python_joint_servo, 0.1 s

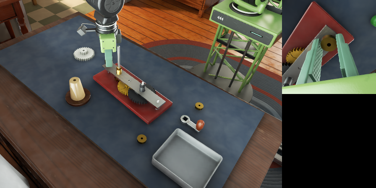R joints 7 44 94 0 42 -153, 906 -109 74, 0 0 -100, -57 -82 0, 26. Torso joints 583. Camera 1302 413 606, -51 -46 -73, -71 71 5
arm.servo_j([0.128, 0.767, 1.644, 0.000, 0.735, -2.669])
arm.gripper.move(0.026)
torso.move(0.583)

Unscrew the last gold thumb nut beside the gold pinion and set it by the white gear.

arm.servo_j([0.128, 0.762, 1.642, 0.000, 0.742, -2.663])
arm.gripper.move(0.000)
